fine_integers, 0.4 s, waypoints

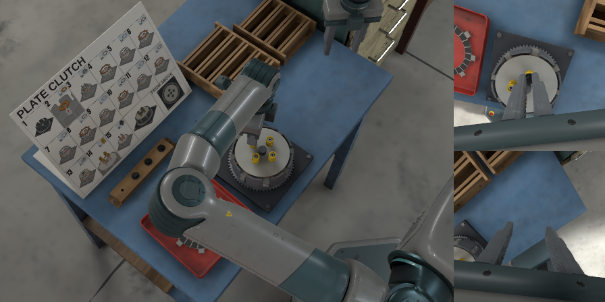R 515 -275 978, 0 0 -100, -70 -72 0, 60. L 551 26 894, 0 0 -100, 40 -92 0, 11. Camera 191 574 2140, 28 -34 -90, -77 -63 0
51476,-27456,97837,-29093,11843,4,5999,55120,2616,89422,-30731,-6391,-62,1099

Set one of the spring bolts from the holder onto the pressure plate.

51459,-27445,97832,-29108,11855,12,5999,55133,2614,89350,-30194,8607,26,786
